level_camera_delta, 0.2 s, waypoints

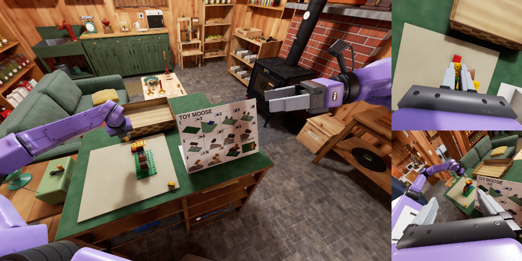R 197 209 325, -92 33 19, 30 30 91, 94. L -341 518 492, -16 93 33, 90 0 43, 14. Base. Camera 1522, 0 70 71, 100 0 0

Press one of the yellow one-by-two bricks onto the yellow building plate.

R500500500500500500500 L530484475500507500486 B500500500
